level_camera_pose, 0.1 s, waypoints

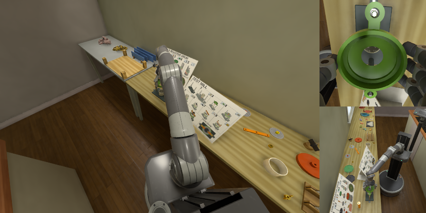R 18 653 815, 0 100 0, 71 0 71, 109, tips 0 -68 176, 30 56 178, 0 64 178, -30 55 178. Base. Head -16 52. Camera 825, 0 78 62, 100 0 0
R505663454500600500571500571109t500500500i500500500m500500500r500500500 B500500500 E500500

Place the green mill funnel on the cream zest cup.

R505669453501600499570500571094t500519500i500489500m500491500r500488500
